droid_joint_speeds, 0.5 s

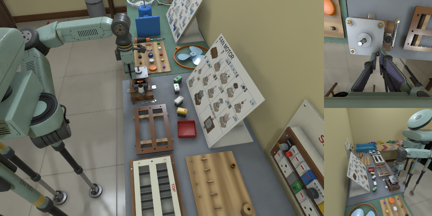R joints -109 111 75 113 65 95 -13, 506 311 130, 0 0 -100, 9 -100 0, 7. Torso joints 554. Base. Camera 571 -477 770, 6 66 -75, 99 -14 -4

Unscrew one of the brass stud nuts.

[0.03, -0.02, -0.02, 0.00, 0.01, 0.02, -2.27, 1.00, 0.000, 0.000, 0.000, 0.000]
